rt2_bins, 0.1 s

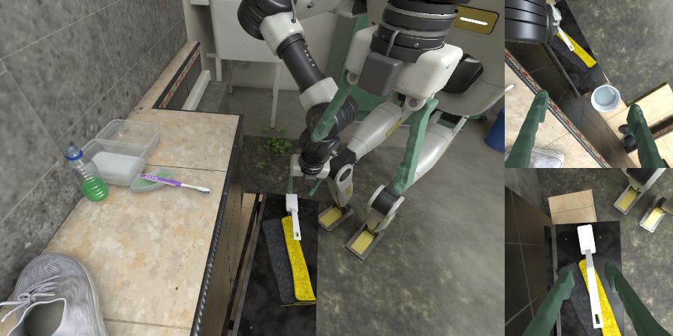R 457 -71 592, -19 -19 -96, -71 71 0, 50. L 626 116 955, 0 0 -100, 0 100 0, 124. Camera 933 228 1200, -48 -53 -70, -77 64 3

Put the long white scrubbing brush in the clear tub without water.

0 128 128 127 128 128 128 153 128 128 127 128 128 128 0
